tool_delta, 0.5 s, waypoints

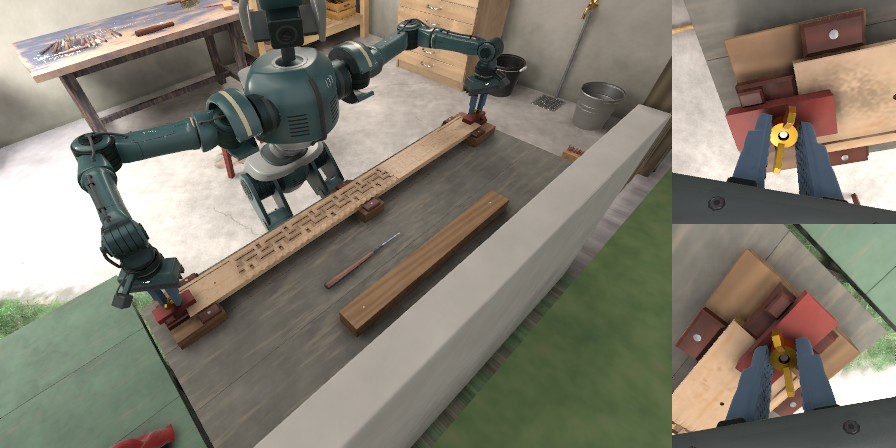R -417 690 439, 0 100 0, -100 0 -10, 21. L 460 690 1189, -1 100 0, -96 -1 -27, 21. Base. Camera 1576, -4 73 69, 100 6 0

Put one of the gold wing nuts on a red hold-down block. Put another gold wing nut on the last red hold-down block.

R501500502500500584479 L500500504500501585479 B500500500
